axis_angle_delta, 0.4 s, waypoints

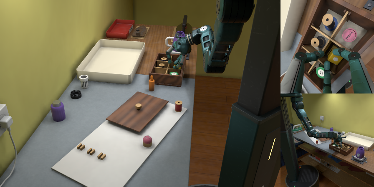R 553 -158 871, 32 23 -92, -64 -66 -39, 31, tips 0 -18 150, 23 13 153, -24 14 153. Base. Camera -584 822 1616, 70 -47 -53, -56 -83 -1

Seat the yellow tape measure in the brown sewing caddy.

position: 0.3 -0.4 -0.4; rotation: 0.77 0.64 0.00 3.7; gripper: 1.7; thumb: 0.0 0.0 -0.1; index: -1.2 -0.7 -0.5; middle: 1.2 -0.7 -0.5
base: 0.0 0.0 0.0
